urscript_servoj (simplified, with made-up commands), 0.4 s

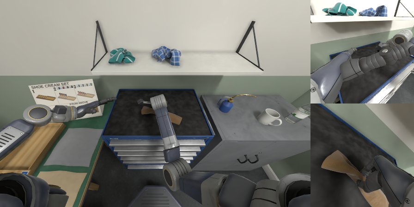R joints -43 38 24 79 -32 -79 24, 577 -17 997, 2 0 -100, 99 -15 2, 4, tips 15 30 124, 21 49 125, 4 50 125, -13 61 121, -28 49 109. L joints 92 80 -93 107 125 -46 -8, 430 234 1131, -4 -66 -75, -95 25 -17, 96, tips 122 -2 33, 26 -141 99, 4 -153 102, -17 -143 99, -40 -123 85. Torso joints 686. Base. Head 0 46. Camera 114 3 1549, 70 0 -72, 0 -100 0
right: servoj([-0.7484, 0.6704, 0.4174, 1.3860, -0.5571, -1.3862, 0.4131])
right: rq_move(244)
right: set_thumb([0.015, 0.030, 0.124])
right: set_index([0.021, 0.049, 0.125])
right: set_middle([0.004, 0.050, 0.125])
right: set_ring([-0.013, 0.061, 0.121])
right: set_little([-0.028, 0.049, 0.109])
left: servoj([1.6140, 1.3939, -1.6214, 1.8753, 2.1765, -0.7968, -0.1429])
left: rq_move(0)
left: set_thumb([0.122, -0.002, 0.033])
left: set_index([0.026, -0.141, 0.099])
left: set_middle([0.004, -0.153, 0.102])
left: set_ring([-0.017, -0.143, 0.099])
left: set_little([-0.040, -0.123, 0.085])
set_torso([0.686])
set_base([0.000, 0.000, 0.0000])
set_head([0.0017, 0.7980])

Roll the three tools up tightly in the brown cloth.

right: servoj([-0.7469, 0.6827, 0.4148, 1.3943, -0.5589, -1.4038, 0.4043])
right: rq_move(255)
right: set_thumb([0.015, 0.042, 0.122])
right: set_index([0.020, 0.042, 0.122])
right: set_middle([0.004, 0.046, 0.124])
left: set_thumb([0.122, -0.003, 0.032])
left: set_index([0.026, -0.141, 0.100])
left: set_ring([-0.018, -0.143, 0.099])
set_base([0.000, 0.000, -0.0001])
